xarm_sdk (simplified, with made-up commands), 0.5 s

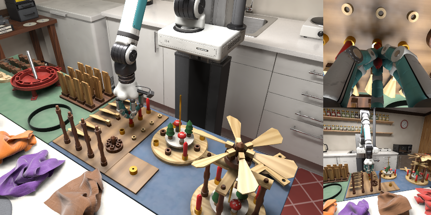R 549 27 909, 0 0 -100, 67 -74 0, 8, tips 0 -10 147, 11 -3 147, 8 10 146, -7 11 147, -11 -3 146. Base. Camera 1142 616 1509, -66 -49 -57, -58 81 -2
arm.set_servo_cartesian([549.4, 27.0, 909.3, 179.9, 0.2, 41.9])
arm.set_gripper_position(41)
arm.move_thumb(0.0, -10.1, 146.7)
arm.move_index(10.8, -3.3, 146.7)
arm.move_middle(7.5, 10.3, 146.3)
arm.move_ring(-6.8, 10.6, 146.5)
arm.move_little(-10.6, -3.2, 146.2)
base.move(0.0, 0.0, 0.0)

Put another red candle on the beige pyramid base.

arm.set_servo_cartesian([544.5, 31.0, 930.0, 179.9, 0.1, 41.9])
arm.set_gripper_position(125)
arm.move_thumb(0.0, 15.0, 128.2)
arm.move_index(-22.5, 7.6, 118.2)
arm.move_middle(-12.1, -18.1, 118.7)
arm.move_ring(12.6, -18.0, 118.1)
arm.move_little(20.6, 6.6, 118.9)
